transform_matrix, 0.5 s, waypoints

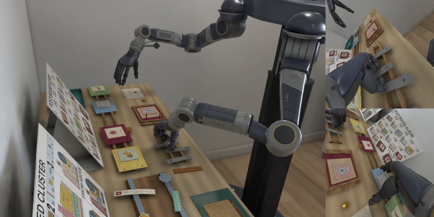R 507 -360 140, 5 -2 -100, 76 65 3, 96, tips 15 -12 123, 21 106 124, 4 106 125, -13 107 122, -28 104 102. L 458 41 10, 14 1 -99, -7 100 0, 20, tips 17 -22 106, 17 -71 107, 6 -44 74, -10 -40 66, -21 -39 60. Base. Camera 815 923 639, -32 -84 -44, -94 33 4
right matrix: -0.644 0.764 0.048 0.507 0.764 0.645 -0.018 -0.360 -0.044 0.025 -0.999 0.140; gripper: 0.096; thumb: 0.015 -0.012 0.123; index: 0.021 0.106 0.124; middle: 0.004 0.106 0.125; ring: -0.013 0.107 0.122; little: -0.028 0.104 0.102
left matrix: -0.988 -0.067 0.142 0.458 -0.067 0.998 0.007 0.041 -0.142 -0.003 -0.990 0.010; gripper: 0.020; thumb: 0.017 -0.022 0.106; index: 0.017 -0.071 0.107; middle: 0.006 -0.044 0.074; ring: -0.010 -0.040 0.066; little: -0.021 -0.039 0.060
base: 0.000 0.000 0.000

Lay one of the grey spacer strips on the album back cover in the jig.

right matrix: -0.644 0.764 0.047 0.507 0.764 0.645 -0.019 -0.359 -0.045 0.024 -0.999 0.140
left matrix: -0.988 -0.065 0.143 0.458 -0.066 0.998 -0.001 0.041 -0.143 -0.011 -0.990 0.007; gripper: 0.011; thumb: 0.018 -0.027 0.106; index: 0.018 -0.062 0.107
